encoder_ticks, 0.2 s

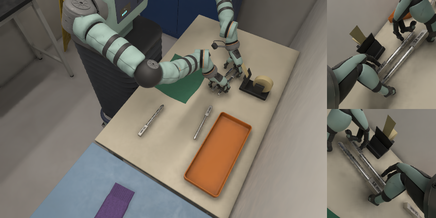R joints 79 25 -91 84 56 -69 113, 528 22 11, -1 9 -100, 100 8 0, 40, tips 13 3 104, 13 75 103, 5 36 62. L joints 56 50 -67 95 57 -55 66, 540 149 11, -3 -8 -100, -95 30 1, 45, tips 13 0 104, 13 -77 102, 5 -37 62. Torso joints 271. Base. Camera 659 -655 883, -28 44 -85, 85 53 -1
2946,2334,1007,3009,2686,1260,3337,40,13,3,104,13,75,103,5,36,62,2684,2620,1287,3124,2700,1420,2800,45,13,0,104,13,-77,102,5,-37,62,271,0,0,2048

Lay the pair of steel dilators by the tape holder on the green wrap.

2946,2334,1007,3009,2685,1259,3338,45,13,-1,101,13,76,99,5,36,62,2683,2620,1288,3124,2698,1421,2801,45,13,0,100,13,-76,98,5,-37,63,271,0,0,2048
